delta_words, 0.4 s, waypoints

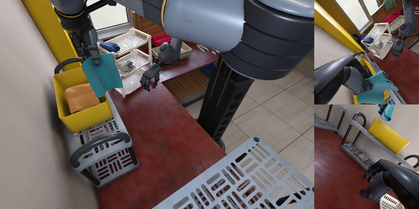R -54 607 666, -13 98 -17, -76 -21 -62, 28, tips 17 25 124, 26 69 125, 6 69 125, -15 69 121. L -198 259 422, 5 99 -16, 44 -17 -88, 5, tips 16 -29 125, 24 -50 125, 6 -51 125, -13 -48 121. Base. Camera 743, -2 75 66, 100 3 0

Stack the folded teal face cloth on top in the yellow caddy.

R right 0t500500500i500500500m500500500r500500500 L left 94 up 3 near 29 tipnear 3 ccw 1 close 5t503474492i499513495m500506497r499499500 B500500500
